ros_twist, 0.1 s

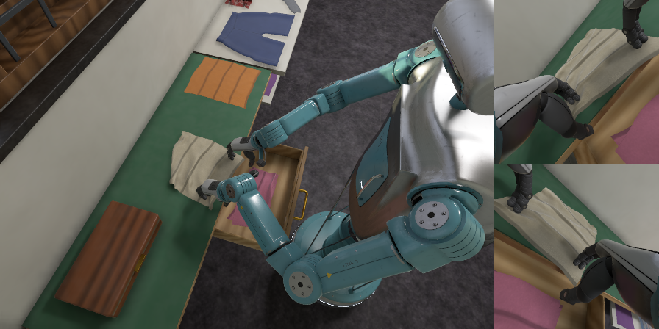R 529 -35 797, -4 1 -100, 98 -18 -4, 59, tips 15 10 124, 21 83 125, 5 85 126. L 564 141 797, -4 1 -100, -98 18 4, 58, tips 15 -11 124, 22 -83 125, 4 -86 125. Base. Camera 377 526 1696, 12 -52 -85, -96 -29 4

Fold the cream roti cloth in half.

right_twist: {linear: {x: -0.012, y: -0.011, z: 0.000}, angular: {x: 0.01, y: -0.01, z: 0.14}}
right_gripper: {position: 0.058}
right_thumb: {thumb_x: 0.000, thumb_y: 0.000, thumb_z: 0.000}
right_index: {index_x: 0.000, index_y: 0.000, index_z: 0.000}
right_middle: {middle_x: 0.000, middle_y: 0.000, middle_z: 0.000}
left_twist: {linear: {x: -0.051, y: -0.004, z: 0.000}, angular: {x: 0.02, y: -0.01, z: 0.21}}
left_gripper: {position: 0.056}
left_thumb: {thumb_x: 0.000, thumb_y: 0.000, thumb_z: 0.000}
left_index: {index_x: 0.000, index_y: 0.000, index_z: 0.000}
left_middle: {middle_x: 0.000, middle_y: 0.000, middle_z: 0.000}
cmd_vel: {linear: {x: 0.000, y: 0.000}, angular: {z: 0.00}}
